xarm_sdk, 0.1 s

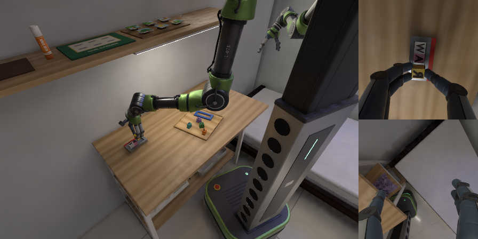R 598 -519 250, 4 -2 -100, -24 -97 1, 126, tips 0 -75 146, 12 74 147, -12 74 147. L 343 577 74, -7 10 -99, 92 39 -3, 20, tips 0 19 145, 12 -18 146, -12 -18 147. Base. Camera -402 592 757, 72 -26 -65, -39 -92 -6
right.set_servo_cartesian([598.5, -518.9, 249.6, 179.6, -2.4, -14.1])
right.set_gripper_position(850)
right.move_thumb(0.0, -74.9, 145.6)
right.move_index(11.5, 73.6, 146.7)
right.move_middle(-11.5, 73.6, 146.7)
left.set_servo_cartesian([343.3, 576.9, 73.8, -178.5, -7.1, 112.6])
left.set_gripper_position(133)
left.move_thumb(0.0, 18.8, 145.3)
left.move_index(11.5, -18.2, 146.4)
left.move_middle(-11.5, -17.9, 146.6)
base.move(0.0, 0.0, 0.0)

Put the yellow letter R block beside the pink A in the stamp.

right.set_servo_cartesian([598.5, -519.1, 249.5, 179.6, -2.4, -14.1])
left.set_servo_cartesian([343.1, 576.8, 67.5, -179.4, -6.6, 112.0])
left.set_gripper_position(32)
left.move_thumb(0.0, 13.6, 143.6)
left.move_index(11.5, -13.5, 144.9)
left.move_middle(-11.5, -12.8, 145.0)
base.move(-0.2, 0.2, 0.0)
